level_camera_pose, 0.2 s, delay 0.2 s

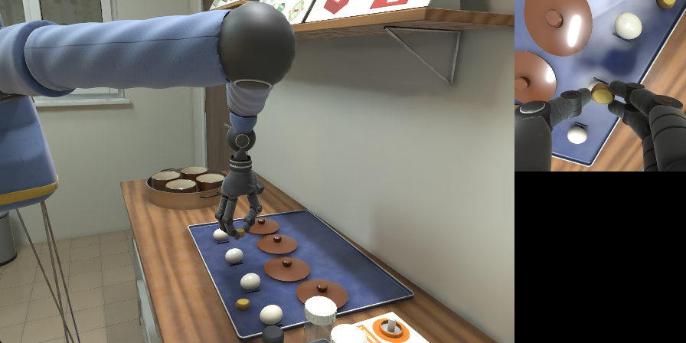R -42 474 991, -1 100 1, -76 0 -65, 23, tips 0 -23 176, 15 22 178, -15 22 178. Base. Camera 599, 0 29 96, 100 -2 0
R489618498499600501424500435023t500500500i500500500m500500500 B500500500

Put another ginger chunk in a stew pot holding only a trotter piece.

R483618522494600502430497429008t500508497i500493497m500494498
